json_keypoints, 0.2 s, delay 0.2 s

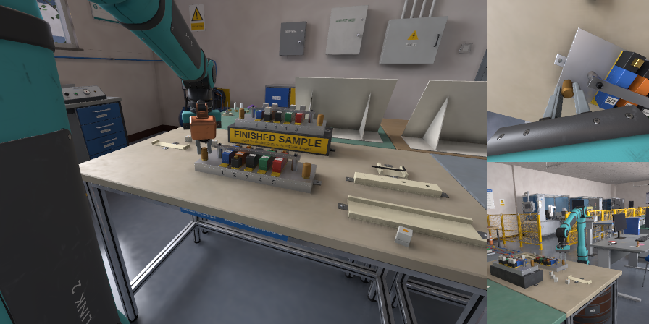R 590 178 865, 0 0 -100, 57 -82 0, 21. Base. Camera 24 -192 1107, 85 35 -39, 38 -92 1
{"arm": {"points": [589.5, 178.2, 984.9, 578.3, 194.8, 864.8, 601.5, 160.9, 864.9]}, "base": [0.0, 0.0, 0.000]}

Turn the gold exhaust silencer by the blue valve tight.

{"arm": {"points": [589.7, 178.3, 983.7, 584.9, 186.4, 863.6, 595.4, 169.4, 863.7]}, "base": [0.0, 0.1, 0.000]}
